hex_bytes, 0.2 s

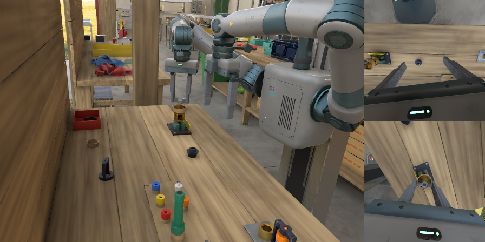R 10 359 1166, 0 100 0, -97 0 24, 51. L 132 303 914, 0 100 0, 43 0 -90, 128. Base. Camera 494, 2 36 93, 100 -5 0

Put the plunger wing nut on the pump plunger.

800800800800800800AE1800800800800800800000800800800
